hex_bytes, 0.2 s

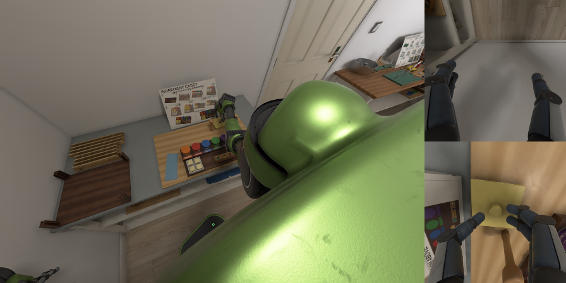R 55 803 769, 0 100 0, 58 0 -82, 37, tips 0 -27 145, 12 27 146, -12 27 146. L -639 786 -179, -14 99 2, 25 6 -97, 126, tips 0 75 145, 12 -74 147, -12 -74 147. Base. Head -45 55. Camera 871, 0 82 57, 100 0 0

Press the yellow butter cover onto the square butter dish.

8007FF87A7F97FE800BC5800800800800800800800800800800800800800800800000800800800800800800800800800800800800800800
